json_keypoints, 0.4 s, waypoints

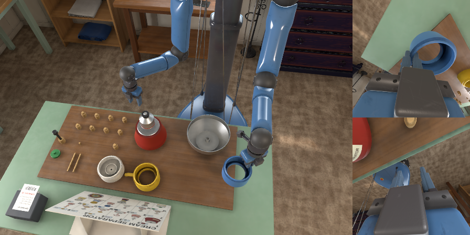R 320 -440 70, 0 0 -100, -25 -97 0, 47. L 635 167 161, 0 1 -100, 54 -84 -1, 10. Base. Camera 1108 -27 1197, -53 -13 -84, -17 98 -4
{"right": {"points": [320.5, -439.9, 189.9, 328.8, -407.6, 69.9, 312.1, -472.1, 69.9]}, "left": {"points": [634.5, 166.1, 281.5, 642.9, 154.5, 161.4, 626.6, 179.7, 161.6]}, "base": [0.0, 0.0, 0.000]}

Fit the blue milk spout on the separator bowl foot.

{"right": {"points": [320.2, -440.1, 189.9, 328.5, -407.7, 69.9, 311.9, -472.2, 69.8]}, "left": {"points": [616.7, 29.0, 330.6, 620.4, 20.0, 210.6, 612.5, 38.3, 210.6]}, "base": [0.0, 0.1, 0.000]}
